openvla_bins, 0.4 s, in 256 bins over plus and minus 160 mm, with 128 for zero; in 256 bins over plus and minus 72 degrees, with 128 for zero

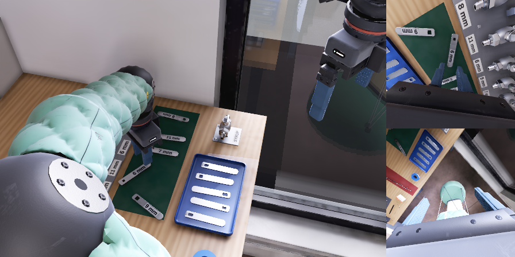R 235 -55 614, 0 67 74, 77 -48 43, 110. L -118 61 909, 0 67 74, -62 -58 52, 29. Camera 767, 0 -67 -74

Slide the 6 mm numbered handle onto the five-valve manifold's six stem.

127 128 128 128 128 128 255 128 132 133 127 125 124 66
